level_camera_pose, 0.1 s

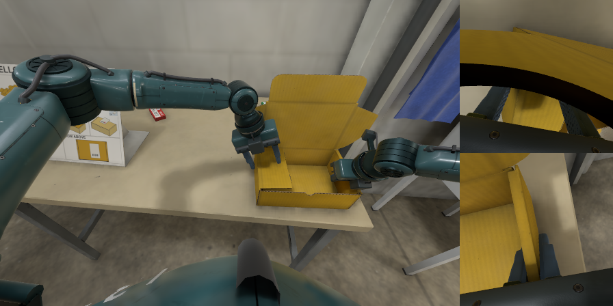R 324 437 346, 2 89 46, 100 0 -4, 9. L 100 380 360, 37 93 -2, 93 -37 -4, 64. Base. Head 6 44. Camera 460, 0 69 72, 100 0 0
R581609336502589546600500496009 L525595340537593498593463496064 B500500500 E500500

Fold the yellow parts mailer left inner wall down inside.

R582611337502588547600501496000 L526597340522598501597478495064
